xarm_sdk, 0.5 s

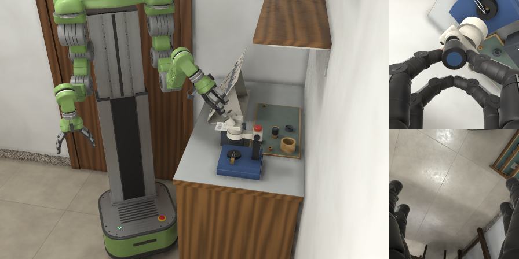R 373 -269 125, 0 0 -100, 0 100 0, 126, tips 18 -74 147, 18 74 147, -18 74 147, -18 -74 147. L 552 336 313, 32 56 -76, -88 -11 -46, 23, tips 19 19 145, 18 -20 146, -18 -5 141, -18 5 141. Base. Camera 1938 -199 1155, -81 24 -54, 29 96 -1
right.set_servo_cartesian([372.5, -269.0, 124.9, 180.0, -0.1, 180.0])
right.set_gripper_position(850)
right.move_thumb(18.4, -73.8, 146.7)
right.move_index(18.4, 73.7, 146.7)
right.move_middle(-18.4, 73.7, 146.7)
right.move_ring(-18.4, -73.7, 146.7)
left.set_servo_cartesian([552.2, 335.6, 313.4, -149.1, 27.3, -67.2])
left.set_gripper_position(152)
left.move_thumb(19.1, 19.0, 145.3)
left.move_index(18.4, -19.6, 145.8)
left.move_middle(-18.4, -4.9, 141.0)
left.move_ring(-18.4, 4.7, 141.0)
base.move(0.0, 0.0, 0.0)

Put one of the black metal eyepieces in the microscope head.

right.set_servo_cartesian([372.5, -269.1, 124.9, 180.0, -0.1, 180.0])
right.move_index(18.4, 73.6, 146.7)
right.move_middle(-18.4, 73.6, 146.7)
left.set_servo_cartesian([554.1, 338.3, 310.5, -149.2, 27.1, -67.3])
left.set_gripper_position(52)
left.move_thumb(18.8, -12.7, 128.6)
left.move_index(18.4, 25.0, 118.4)
left.move_middle(-18.4, 22.0, 123.7)
left.move_ring(-18.4, -22.0, 123.6)
base.move(-0.1, 0.1, 0.0)
